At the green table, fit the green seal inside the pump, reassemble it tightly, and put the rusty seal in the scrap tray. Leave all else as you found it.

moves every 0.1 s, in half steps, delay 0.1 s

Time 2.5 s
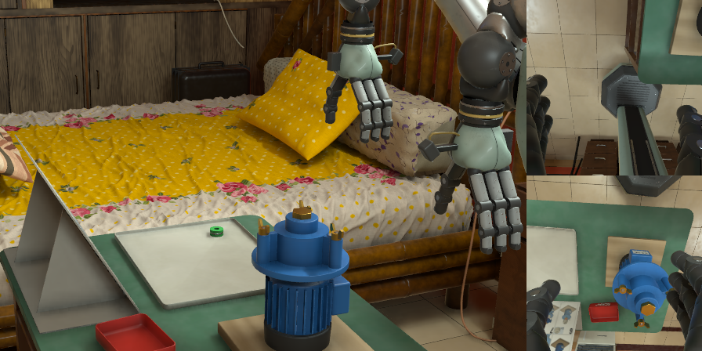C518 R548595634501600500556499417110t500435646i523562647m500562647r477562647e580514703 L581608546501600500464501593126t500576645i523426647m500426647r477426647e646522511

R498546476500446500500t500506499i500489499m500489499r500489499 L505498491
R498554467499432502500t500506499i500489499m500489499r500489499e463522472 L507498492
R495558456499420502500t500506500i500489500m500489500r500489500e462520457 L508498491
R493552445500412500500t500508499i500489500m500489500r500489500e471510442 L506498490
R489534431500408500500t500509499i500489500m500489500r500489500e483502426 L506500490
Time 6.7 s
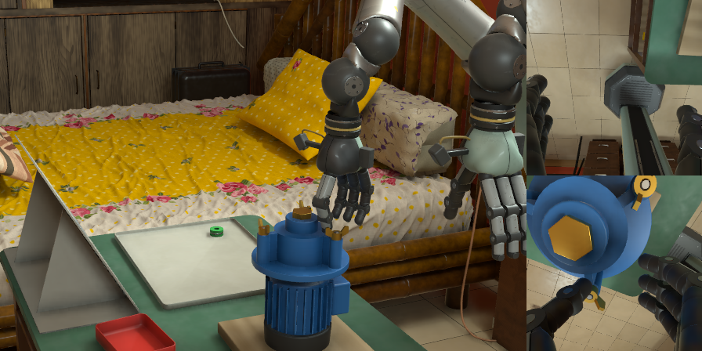C518 R540626597500600500560500580047t500468644i523532646m500532646r477532646e565525665 L583608540501600500464501593126t500576645i523426647m500426647r477426647e650523508

R546498485t500495501
R552498507 L503498502
R539498529
R521498544t500502500
R496498546t500504500
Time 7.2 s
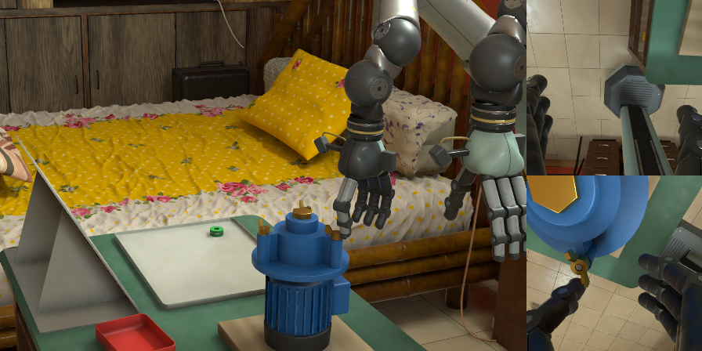C518 R549626595500600500560500580054t500461645i523532646m500532646r477532646e566524665 L584608540501600500464500593126t500576645i523426647m500426647r477426647e650523508

R474498541t500505499
R459498523t500506499
R453500501
R465500477t500502500
R482498459
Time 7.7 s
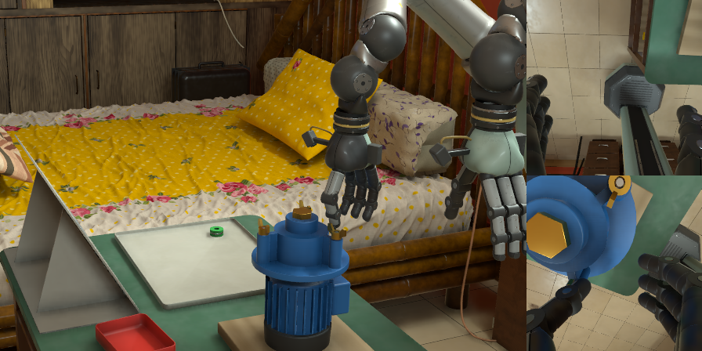C518 R542626602500600500559500581047t500468644i523532646m500532646r477532646e564525670 L584607540501600500464501593126t500576645i523426647m500426647r477426647e650523508

R506498457t500498501
R526498462t500496501e507500467
R542498480t500495501e508494486
R551500499t500494501e504494505
R543500518
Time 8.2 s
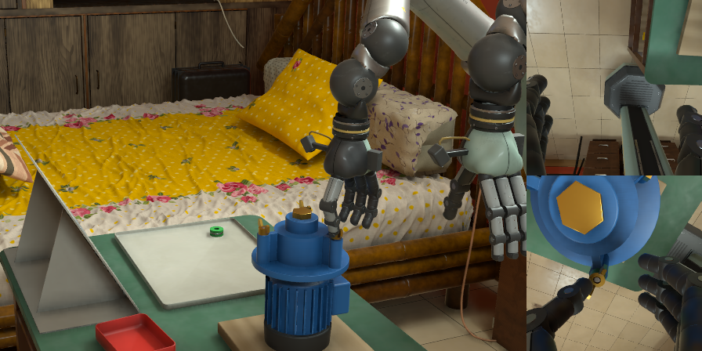C518 R544626593500600500560500580049t500466645i523532646m500532646r477532646e566525662 L583608540501600500464501593126t500576645i523426647m500426647r477426647e650523508

R528498532
R512498535
R502498529t500503499
R497498517t500504499
Rt500505499
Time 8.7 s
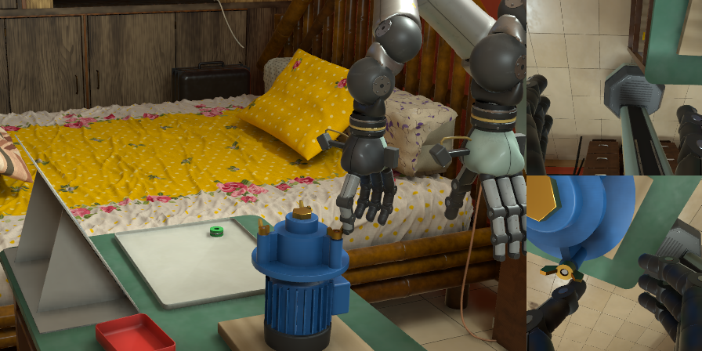C518 R549626598500600500559500580054t500461646i523532646m500532646r477532646e565524668 L584608540501600500464500593126t500576645i523426647m500426647r477426647e650523508

hold
Rt500505499
R501498505
R495498513t500504500
R489500519
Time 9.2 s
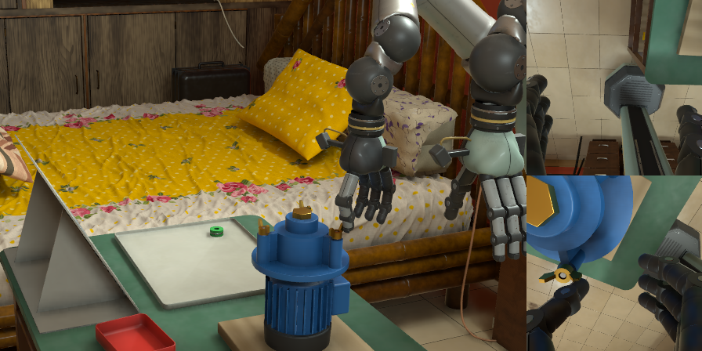C518 R549626599500600500559500580050t500465645i523532646m500532646r477532646e565524668 L584608540501600500464500593126t500576645i523426647m500426647r477426647e650523508

R480500519
R473498515
R467498504
R465498489t500499500
R476500470t500497500
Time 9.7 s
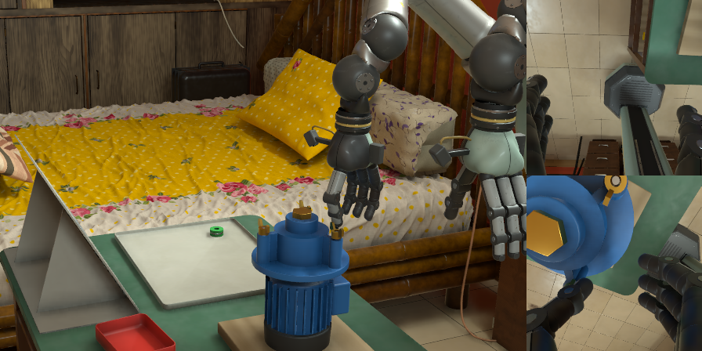C518 R543626602500600500559500580046t500469645i523532646m500532646r477532646e565524670 L584608540501600500464500593126t500576645i523426647m500426647r477426647e650523508

R490500457
R512500459t500495501
R532498468t500493501
R547498486t500493501
R552498509e505490512
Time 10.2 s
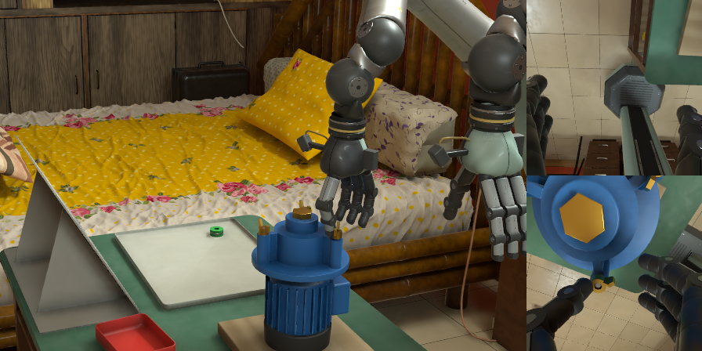C518 R542626593500600500560500580048t500467645i523532646m500532646r477532646e565526662 L583608540501600500464501593126t500576645i523426647m500426647r477426647e650523508

R540498530e504488530
R521498544
R494498547t500504500
R473498540t500505500
R457500522t500505500
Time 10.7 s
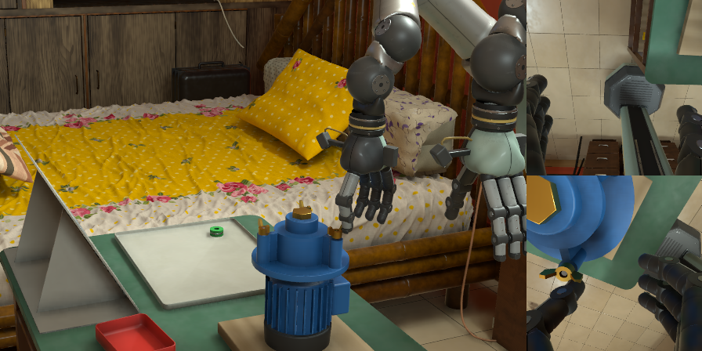C518 R549625600500600500559500581054t500461645i523532646m500532646r477532646e565524669 L584607540501600500464500593126t500576645i523426647m500426647r477426647e650523508

R453500498t500505499
R465498473
R486498457
R511498458t500498500
R532498465t500496501
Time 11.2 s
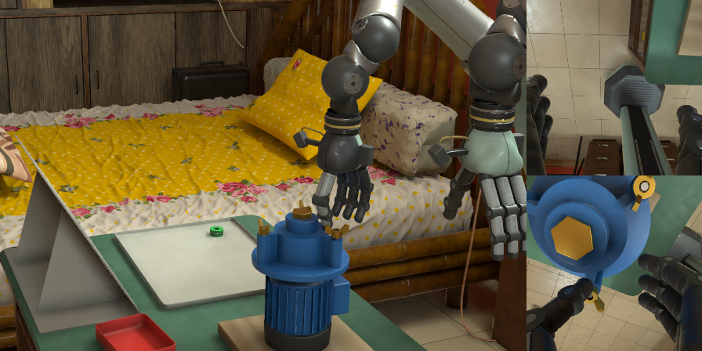C518 R539625597500600500560500580045t500470644i523532646m500532646r477532646e564526665 L583608540501600500464501593126t500576645i523426647m500426647r477426647e650523508

R546498485t500495501
R553498505
R540498527t500498500e503490527
R523498544t500501500e501490538
R498498547t500503500e497496537
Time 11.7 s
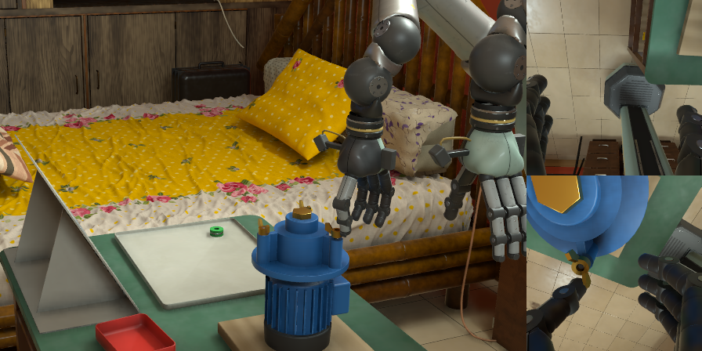C518 R548625595500600500560500580053t500462645i523532646m500532646r477532646e566524665 L584608540501600500464500593126t500576645i523426647m500426647r477426647e650523508

R473498542t500504500e494502527
R459500523t500505500e493506508
R453500501t500504500e495508485
R466500476
R485498461t500500499
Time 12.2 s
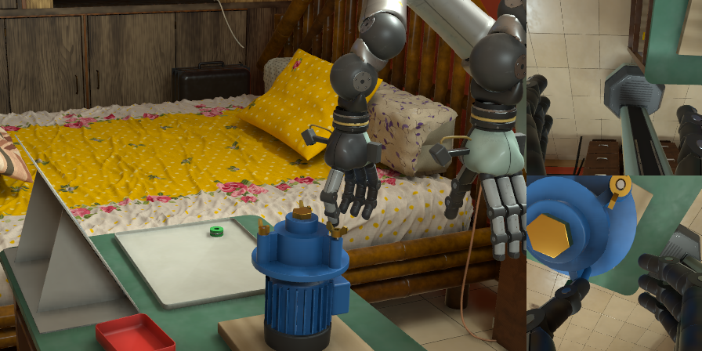C518 R542625602500600500559500580049t500466645i523532646m500532646r477532646e565525670 L583607540501600500464501593126t500576645i523426647m500426647r477426647e650523508

R504498461t500499500
R519498472
R524498482
R523498492497502501500
R510502499498514499500
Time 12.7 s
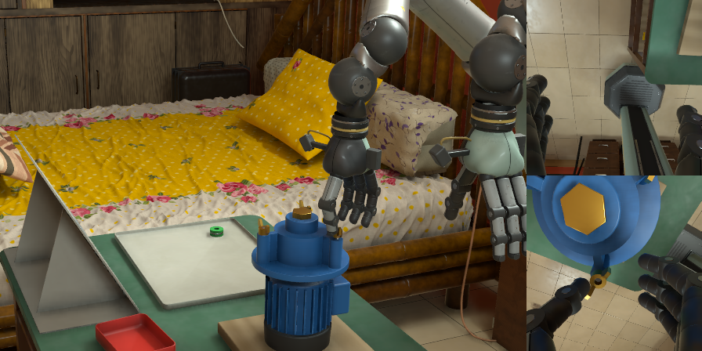C518 R543625593500600500560500580050t500465645i523532646m500532646r477532646e565526662 L584608540501600500464500593126t500576645i523426647m500426647r477426647e650523508

R497504498500526500500
R489504496500534500500
R488504497500536500500
R488504497499538502500
R489504498499538502500
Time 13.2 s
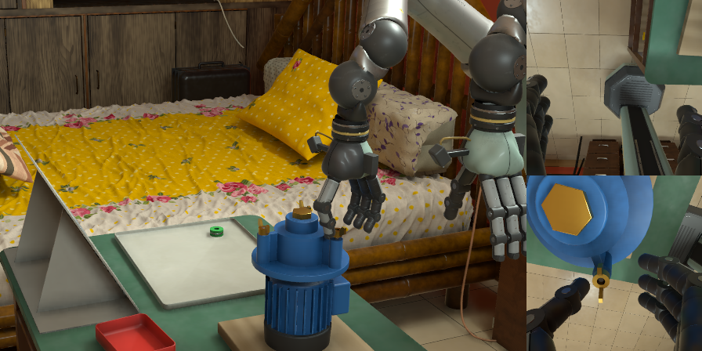C518 R542626591500600500577499564050t500465645i523532646m500532646r477532646e563528661 L583608540501600500464500593126t500576645i523426647m500426647r477426647e650523508

R489504498500534500500
R490502497500528500500
R496502500500518500500
hold
hold
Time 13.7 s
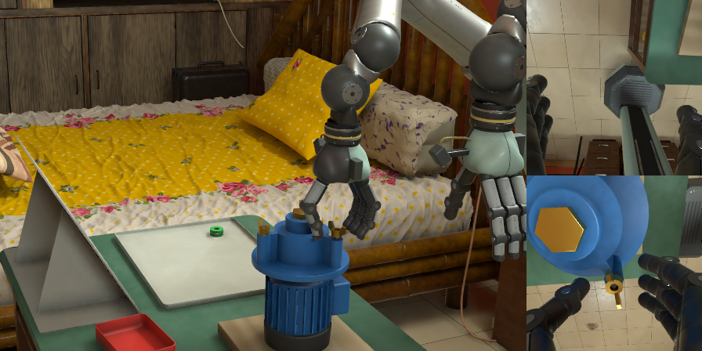C518 R539628590500600500592500540050t500465645i523532646m500532646r477532646e561532660 L583608540501600500464500593126t500576645i523426647m500426647r477426647e650523508

hold
R502498501500494500500t500504500i500497500m500497500r500497500
R502498501500488500500t500507500i500493500m500493500r500493500
R502498501500484500500t500510500i500490500m500490500r500490500e506494494
R502498501500484500500t500512500i500489500m500489500r500489500
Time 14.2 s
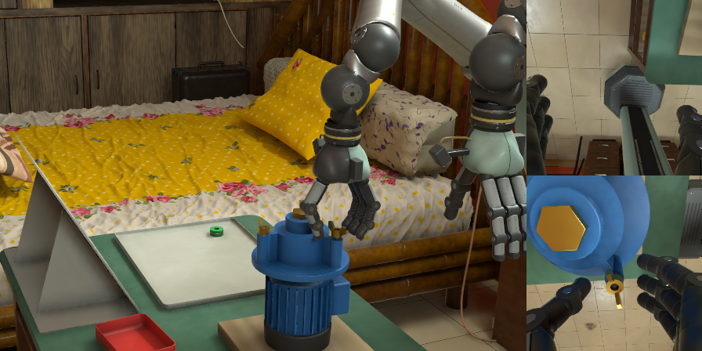C518 R539627590500600500590500543045t500468645i523530646m500530646r477530646e561531659 L583608540501600500464500593126t500576645i523426647m500426647r477426647e650523508

R503498502500484500500t500513500i500488500m500488500r500488500
R501498503500484500500t500513500i500488500m500488500r500488500
R501498503500486500500t500503499i500499500m500499500r500499500
R501498503500486500500t500509497i500496499m500496499r500496499
Rt500515493i500494497m500492497r500494497
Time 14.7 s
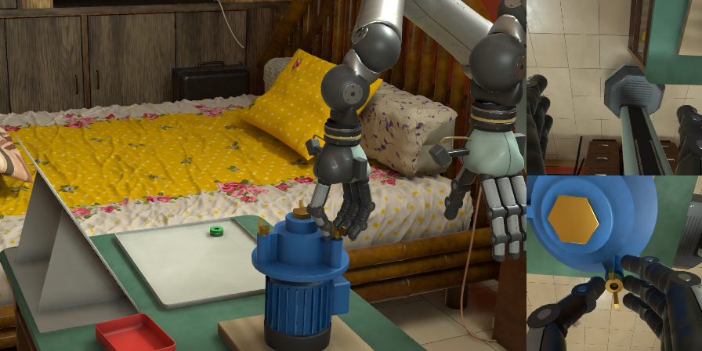C518 R539627590500600500583500556016t500482645i523515647m500516647r477515647e563530659 L583608540501600500464500593126t500576645i523426647m500426647r477426647e650523508

Rt500519492i500490497m500489497r500490497
Rm500489496
Rm500488496
Ri500497499m500486495r500494498
hold
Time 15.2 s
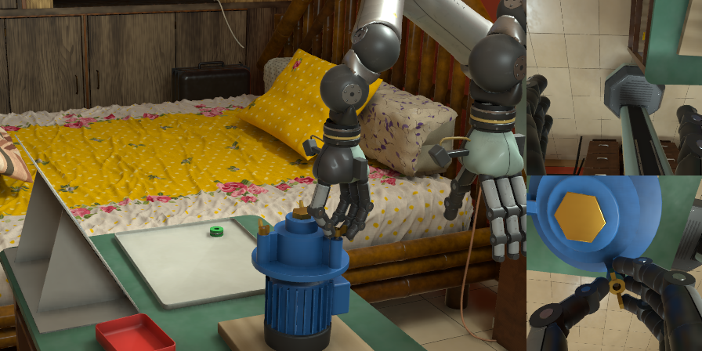C518 R539627590500600500580500559012t500487643i523508644m500516647r477511645e563530658 L583608540501600500464500593126t500576645i523426647m500426647r477426647e650523508

hold
R504494505
R504490505
R504488505
R503486502
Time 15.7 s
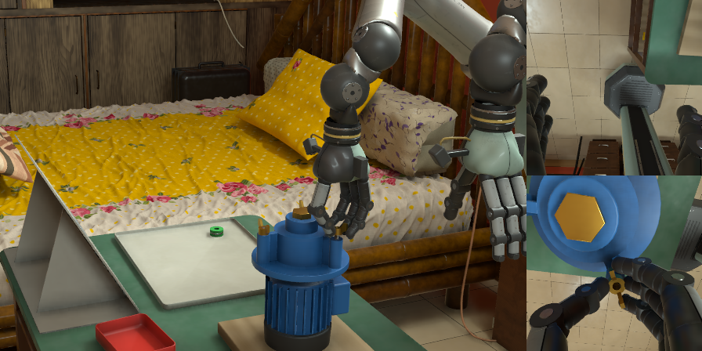C518 R539627590500600500580500559012t500487643i523507644m500516647r477510645e563529659 L583608540501600500464500593126t500576645i523426647m500426647r477426647e650523508

R503482502
R502482501
R501486503
R501492503
Rt500514494m500485494r500494498
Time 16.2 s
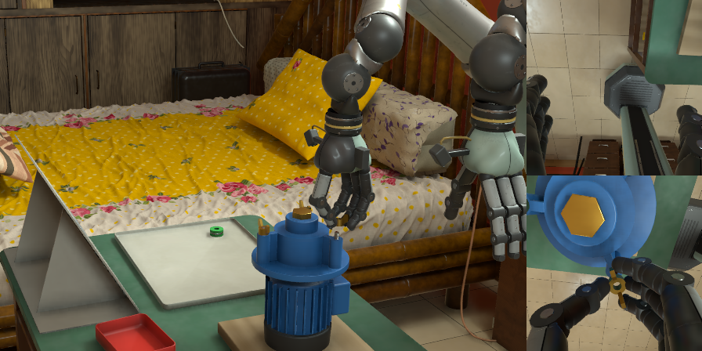C518 R539623590500600501581499559012t500487643i523507644m500517647r477510645e564528659 L584608540501600500464500593126t500576645i523426647m500426647r477426647e650523508

hold
hold
R500478504
R498460511
R489464531
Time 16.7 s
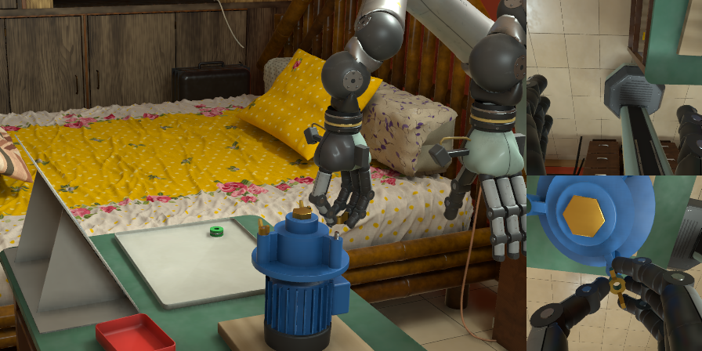C518 R539621590500600501580499559012t500487643i523507644m500517647r477510645e565527659 L583608540501600500464500593126t500576645i523426647m500426647r477426647e650523508

R479480557500502500500
R465492584500504500500e496492562
R455498606498506499500e487502578
R452500615500506500500e482514587
R449504621500506500500
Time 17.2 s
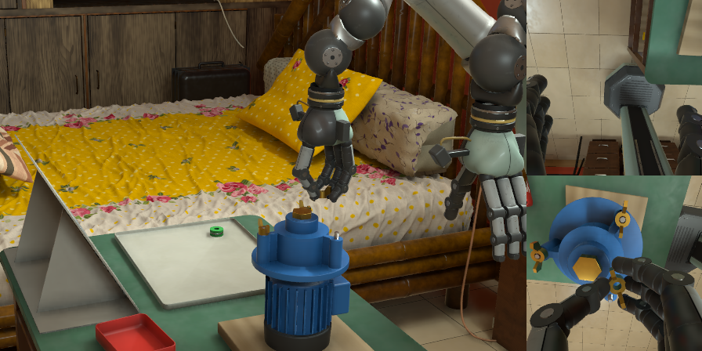C518 R531616607500600500582500557012t500487643i523507644m500517647r477510645e565524674 L583608540501600500464500593126t500576645i523426647m500426647r477426647e650523508

R452518615500506500500
R454534612502506501500e481538572
R457554607503506499500
R459570599503506499500e477558560
R459580594502508501500e476564558
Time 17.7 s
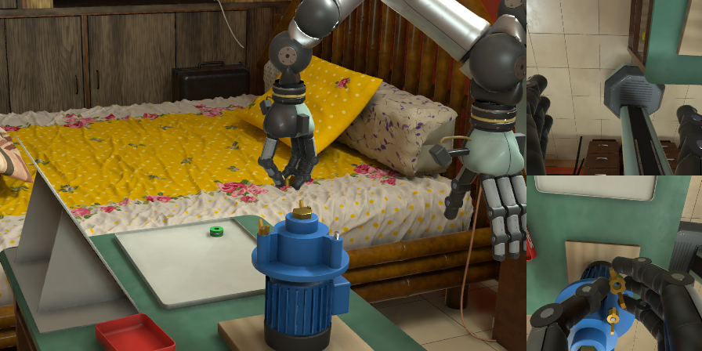C518 R517623637501600500585500552012t500488643i523507644m500517647r477510645e560532696 L584608540501600500464500593126t500576645i523426647m500426647r477426647e650523508

R462580589e482560552
R464582590500506500500e485566549
R464582590500506500500e486576548
R462580589502506501500e490570541
R462580589501506503500e492566534
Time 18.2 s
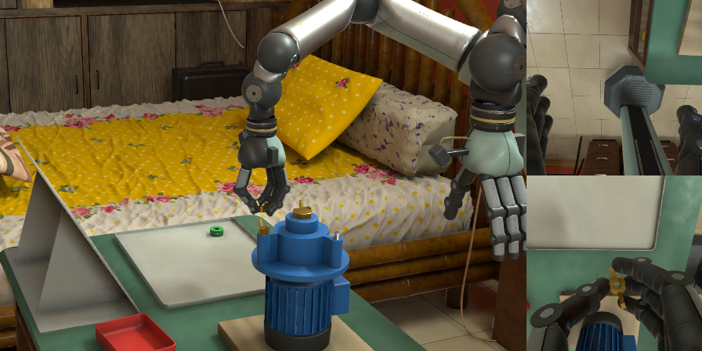C518 R506646662501600500588499547012t500488643i523507644m500517647r477510645e556550712 L583608540501600500464501593126t500576645i523426647m500426647r477426647e650523508

R463582587501506503500t500513495i500497499m500484494r500495498e493566528
R462582589502506501500e494570522
R463582587502506501500e493568512
R467582580499506502500e493566505
R477576560499504502500t500514494m500483494e493558500
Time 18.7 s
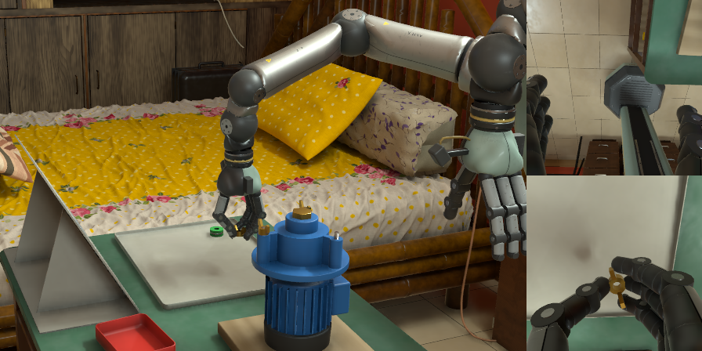C518 R495669686501600500591499542012t500487644i523507644m500516647r477510645e554569719 L583608540501600500464501593126t500576645i523426647m500426647r477426647e650523508

R487568539e492554493
R494552515501502503500
R501536503
R502514497
Ri500497499m500485495
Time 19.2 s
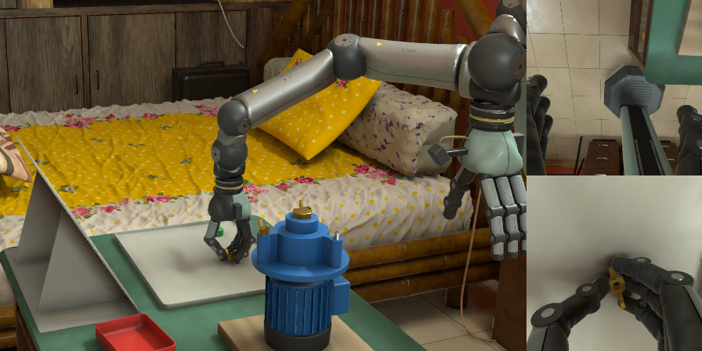C518 R490686696500600500592500540011t500487644i523507644m500516647r477509645e553580719 L583607540501600500464501593126t500576645i523426647m500426647r477426647e650523508

hold
hold
Rt500507497i500499499m500492498r500497499
Rt500499500i500500499m500499500r500500501
Ri500501500m500501500r500501500
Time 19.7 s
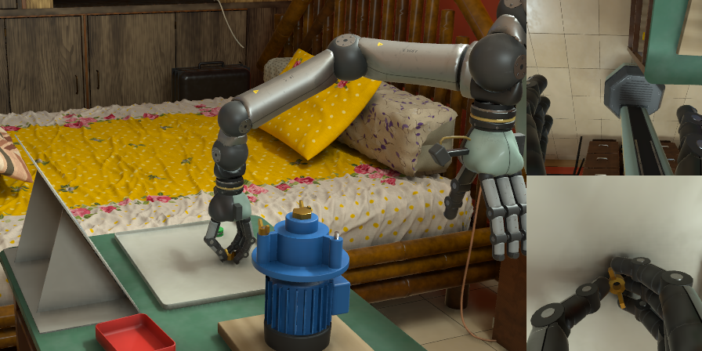C518 R490686696500600500592500540012t500487644i523506644m500516646r477509645e553580718 L583608540501600500464501593126t500576645i523426647m500426647r477426647e650523508

Rt500499500i500501500
Rt500499500i500501500m500501500r500501499
Rt500498500i500502500m500501500r500502499
R504506500t500494501i500506501m500505501r500506500
Rt500488501i500512502m500510501r500512501
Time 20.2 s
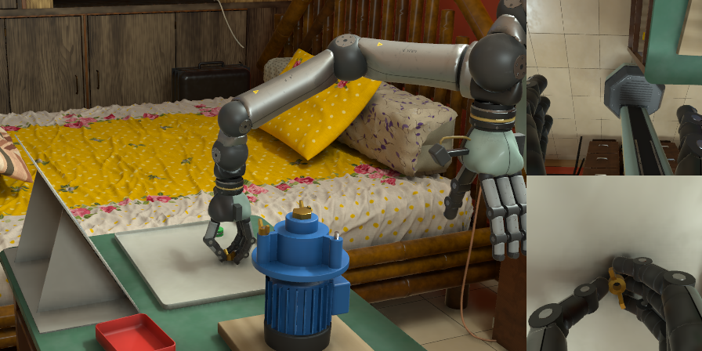C518 R490686696500600500592500540014t500486643i523508644m500518646r477511645e553580719 L583608540501600500464501593126t500576645i523426647m500426647r477426647e650523508

Rt500482501i500516502m500516501r500514501
Rt500476501i500517502m500521501r500515501
Rt500474500i500515501m500523500r500517501
R504506500t500478500m500520500r500515501
Rt500484500m500515500r500513501
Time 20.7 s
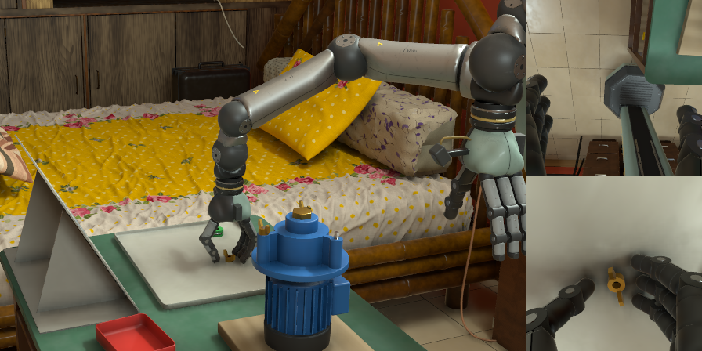C518 R490686695500600499592501540049t500467644i523527646m500533646r477527645e553580719 L584608540501600500464501593126t500576645i523426647m500426647r477426647e650523508

Rt500494500m500505501r500508501
Rt500503501m500496501r500502501
Rt500507501m500491501
Rm500489501
Rm500495500r500500501
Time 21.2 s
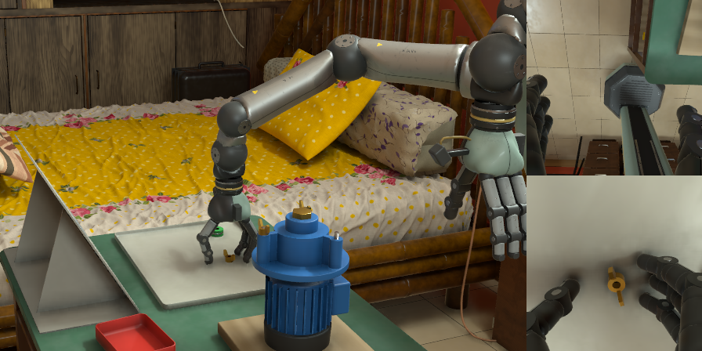C518 R490686695500600500592500540070t500456644i523531646m500543646r477533645e553580718 L584607540501600500464501593126t500576645i523426647m500426647r477426647e650523508

Rt500505500m500495500
Rt500505500m500495500
Rt500505500m500495500
Rt500505500m500495500
Rt500505500
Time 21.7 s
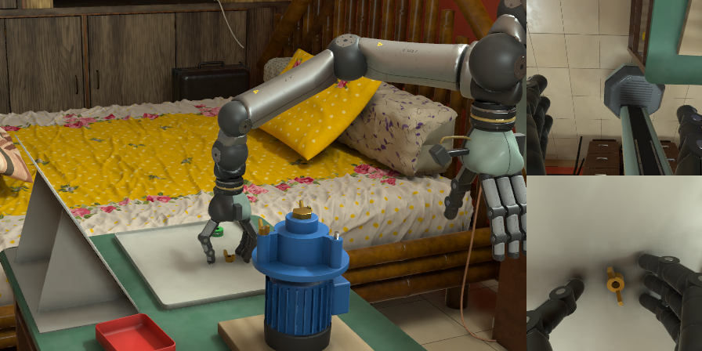C518 R490686695500600499592500540060t500460645i523532646m500537646r477533646e553580718 L584608540501600500464501593126t500576645i523426647m500426647r477426647e650523508

Ri500498500m500498500r500498500
Rt500512498i500494499m500495499r500494499
Rt500520496i500491499m500491499r500490499
R504496500t500520496i500491499m500490499r500489499
R504474500t500513498i500496500r500494500
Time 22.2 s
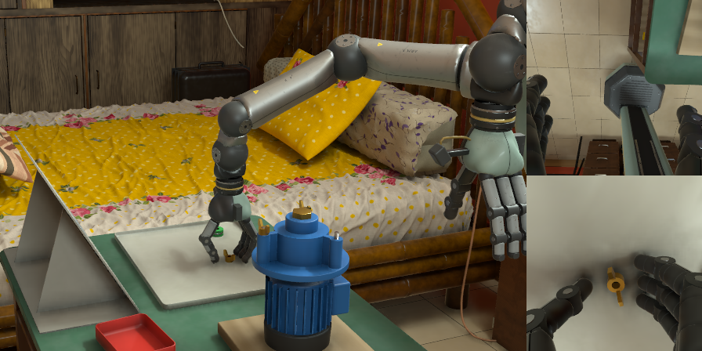C518 R490686696500600500592500540040t500472643i523527645m500530645r477528645e553580719 L583608540501600500464501593126t500576645i523426647m500426647r477426647e650523508

R502442492500502500500t500492502i500505501m500503501r500505501
R506412482500506500500t500486503i500509501m500507501r500509501
R509398464500516500500r500508501
R513400441500528500500m500504501
R516412419500536500500e488454468
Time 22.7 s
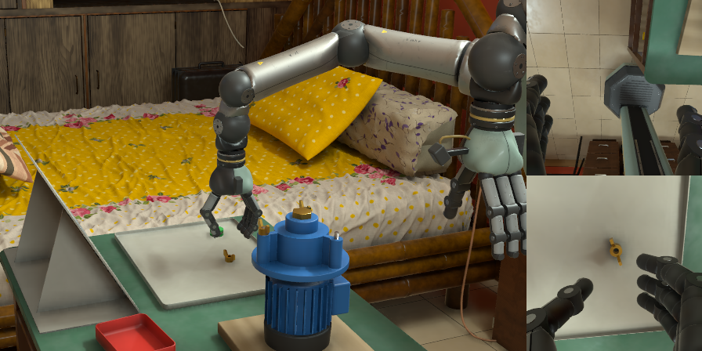C518 R491667690500600499595501531046t500468644i523531646m500532646r477532646e555573721 L583607540501600500464501593126t500576645i523426647m500426647r477426647e650523508

R517422406500542500500e485446454
R518426402500546500500e485442445
R520430401500548500500e487444439
R520428398500548500500e490444434
R520428401500546500500e493444429
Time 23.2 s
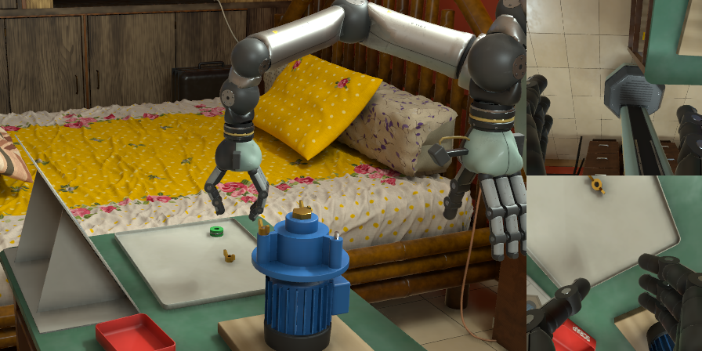C518 R496646665500600500600500491050t500466645i523532646m500533647r477532646e553559711 L583608540501600500464501593126t500576645i523426647m500426647r477426647e650523508

R519430403500546500500e495448425
R519428400500546500500e500446419
R519430403500546500500e508444414
R519430403499546502500e511450414
R520432398497548501500e514458409
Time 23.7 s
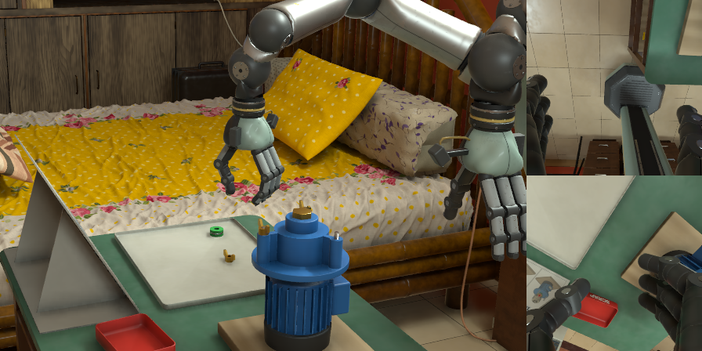C518 R501627638500600501586500450050t500466645i523532646m500533647r477532646e553543692 L583608540501600500464501593126t500576645i523426647m500426647r477426647e650523508

R521444396498546499500e515468402
R520458389500548500500e515480393
R520476385499548502500e515494393
R521490392499542502500e517504399
R518494409499536502500e514514411
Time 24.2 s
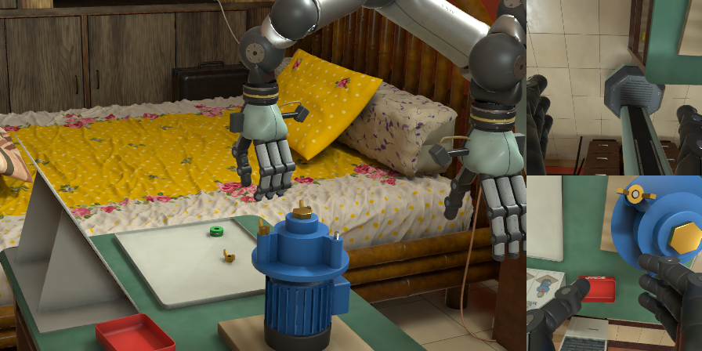C518 R507616608500600500556500417050t500466645i523532646m500533647r477532646e558535666 L583608540501600500464501593126t500576645i523426647m500426647r477426647e650523508

R514502432497528501500e508522431
R512514456498518499500
R508514479500510500500
R503508495
hold
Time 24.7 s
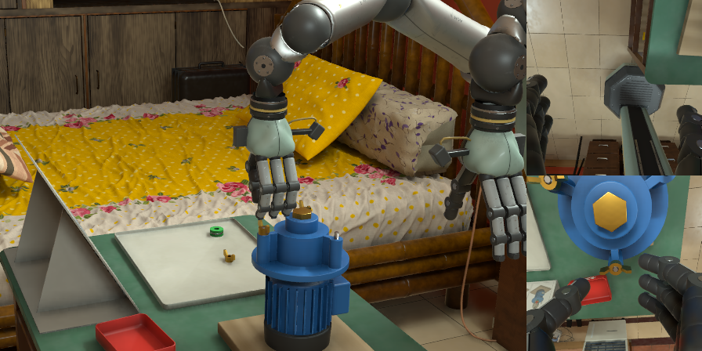C518 R509618593500600501539501408050t500466645i523532646m500533647r477532646e560539650 L583608540501600500464500593126t500576645i523426647m500426647r477426647e650523508

hold
hold
R519500488
R536504474e505496491
R539512472e507494492
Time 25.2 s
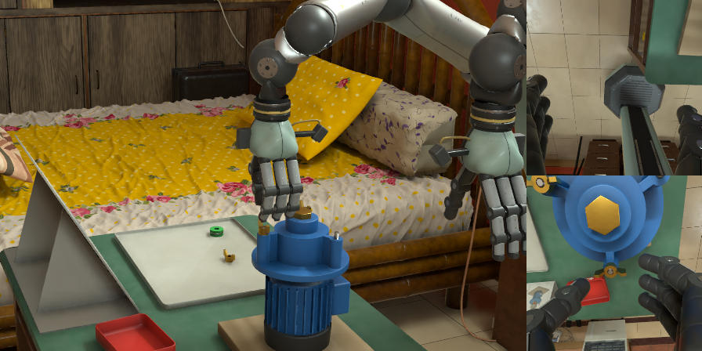C518 R512619591500600500539500408050t500466645i523532646m500533647r477532646e560539650 L583608540501600500464501593126t500576645i523426647m500426647r477426647e650523508

R535518476e505500491
R521530487
R506536497498500499500
R496524511
R488508521
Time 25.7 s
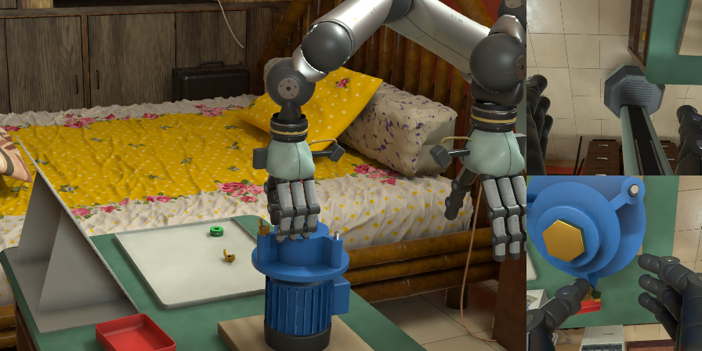C518 R517626587500600500539500408050t500466645i523532646m500533647r477532646e560540649 L584608540501600500464500593126t500576645i523426647m500426647r477426647e650523508

R482498520
R476496514
R471498502
R468500488
R474498473
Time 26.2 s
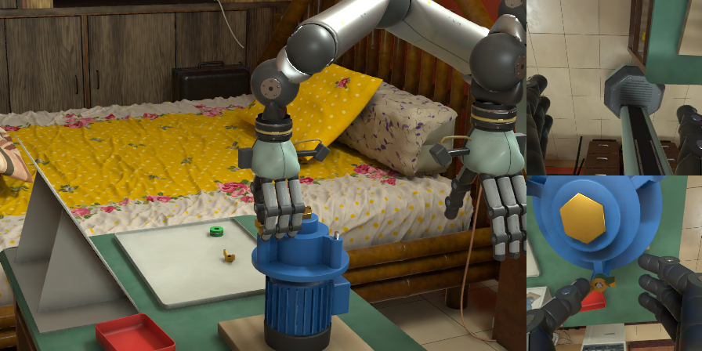C518 R511626589501600500539500408050t500466644i523532646m500533647r477532646e559542648 L584607540501600500464501593126t500576645i523426647m500426647r477426647e650523508

R488496461
R511496458
R532498465t500502500
R546500488t500503500
R550498510t500504500
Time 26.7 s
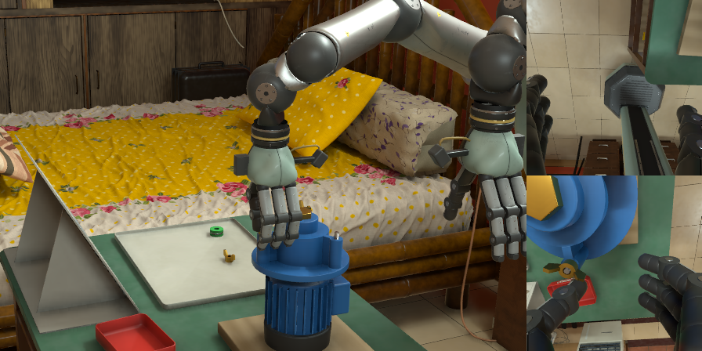C518 R511626580500600500539500408053t500463645i523532646m500533647r477532646e563546637 L583608540501600500464500593126t500576645i523426647m500426647r477426647e650523508

R538496531t500504500
R520498546
R495500548
R476500542
R462500522t500497501
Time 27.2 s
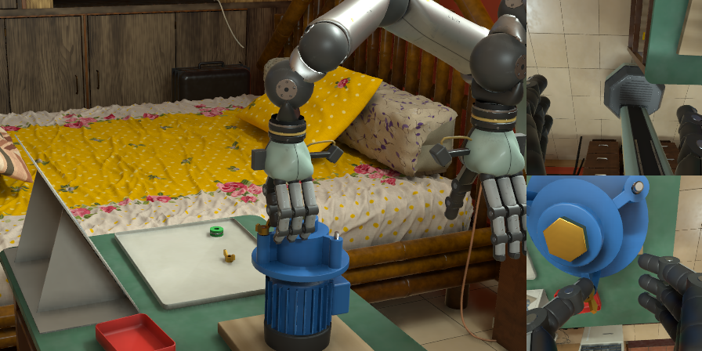C518 R516626588500600500539500408046t500470644i523532646m500533647r477532646e559541650 L584607540501600500464500593126t500576645i523426647m500426647r477426647e650523508

R456498500t500496501
R463498476t500495501
R478498462t500495501
R504496456t500497500
R526496462
